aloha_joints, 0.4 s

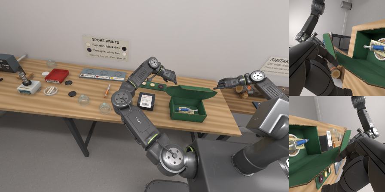R joints 91 50 -76 82 134 -68 -96, 575 -151 237, 45 39 -81, -43 88 19, 33, tips 12 8 105, 13 70 105, 5 37 63, -8 33 56, -17 33 50. L joints 97 49 -85 78 141 -68 -102, 580 157 239, 44 -40 -80, 46 87 -19, 32, tips 13 -8 104, 13 -70 105, 5 -36 63, -8 -34 56, -18 -33 50. Torso joints 664. Base. Camera -116 341 784, 71 -2 -71, 6 -99 9
[1.697, 0.859, -1.487, 1.363, 2.469, -1.190, -1.789, 0.40, 0.013, -0.008, 0.104, 0.013, -0.070, 0.105, 0.005, -0.036, 0.063, -0.008, -0.034, 0.056, -0.018, -0.033, 0.050, 1.592, 0.867, -1.325, 1.425, 2.342, -1.185, -1.681, 0.40, 0.012, 0.008, 0.105, 0.013, 0.070, 0.105, 0.005, 0.037, 0.063, -0.008, 0.033, 0.056, -0.017, 0.033, 0.050, 0.664, 0.000, 0.000, 0.000]

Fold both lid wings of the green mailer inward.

[1.663, 0.870, -1.494, 1.403, 2.454, -1.141, -1.793, 0.40, 0.013, -0.008, 0.104, 0.013, -0.070, 0.105, 0.006, -0.036, 0.062, -0.008, -0.033, 0.056, -0.018, -0.033, 0.050, 1.570, 0.849, -1.346, 1.426, 2.335, -1.160, -1.706, 0.40, 0.012, 0.009, 0.104, 0.013, 0.070, 0.105, 0.005, 0.037, 0.062, -0.008, 0.033, 0.056, -0.017, 0.033, 0.050, 0.666, 0.000, 0.000, 0.000]
